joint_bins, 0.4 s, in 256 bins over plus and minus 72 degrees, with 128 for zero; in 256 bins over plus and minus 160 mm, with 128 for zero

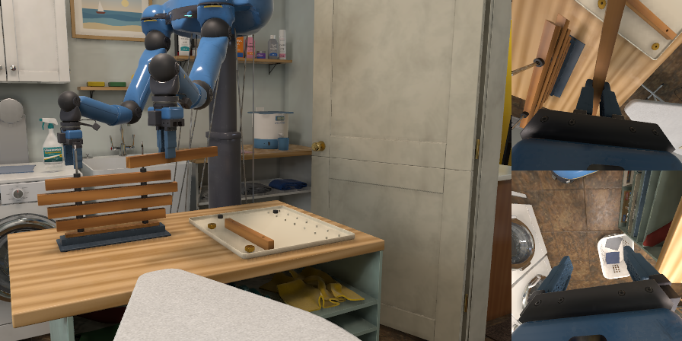R joints -22 28 77 0 -106 26, 562 -18 1002, 0 0 -100, 7 100 0, 94. L joints 39 45 64 0 -109 -33, 540 592 1093, -1 0 -100, -11 99 0, 17. Torso joints 815. Base. Camera 1192 1666 1245, -66 -73 -16, -74 67 0

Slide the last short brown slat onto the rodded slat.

128 128 128 128 128 128 255 114 141 114 128 130 119 0 128 128 128 128
